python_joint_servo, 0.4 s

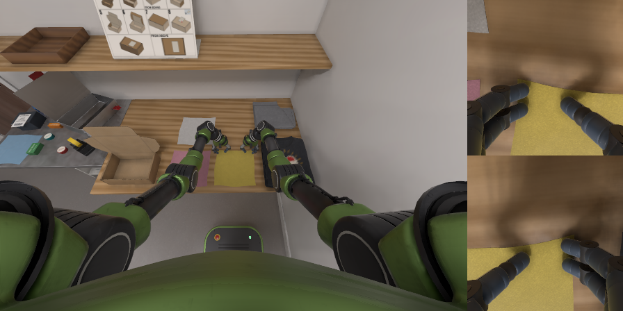R joints -5 33 45 41 -77 85, 638 -101 17, 0 -1 -100, 1 -100 1, 33, tips 0 -25 145, 12 25 147, -12 25 147. L joints -7 33 44 40 -75 88, 638 81 17, 0 1 -100, 1 -100 -1, 33, tips 0 25 145, 12 -25 147, -12 -25 146. Torso joints 707. Base. Head 0 60. Camera 98 0 896, 50 0 -87, 0 -100 0
right.servo_j([-0.091, 0.567, 0.782, 0.709, -1.346, 1.488])
right.gripper.move(0.033)
right.move_thumb(0.000, -0.025, 0.145)
right.move_index(0.012, 0.025, 0.147)
right.move_middle(-0.012, 0.025, 0.147)
left.servo_j([-0.129, 0.571, 0.775, 0.706, -1.309, 1.528])
left.gripper.move(0.033)
left.move_thumb(0.000, 0.025, 0.145)
left.move_index(0.012, -0.025, 0.147)
left.move_middle(-0.012, -0.025, 0.146)
torso.move(0.707)
base.move(0.000, 0.000, 0.000)
head.move(0.001, 1.048)

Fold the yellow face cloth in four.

right.servo_j([-0.100, 0.562, 0.790, 0.702, -1.343, 1.500])
right.gripper.move(0.000)
right.move_thumb(0.000, -0.002, 0.137)
right.move_index(0.012, 0.006, 0.141)
right.move_middle(-0.012, 0.006, 0.141)
left.servo_j([-0.138, 0.568, 0.778, 0.698, -1.303, 1.539])
left.gripper.move(0.000)
left.move_thumb(0.000, 0.000, 0.135)
left.move_index(0.012, -0.005, 0.140)
left.move_middle(-0.012, -0.005, 0.140)
head.move(-0.001, 1.048)
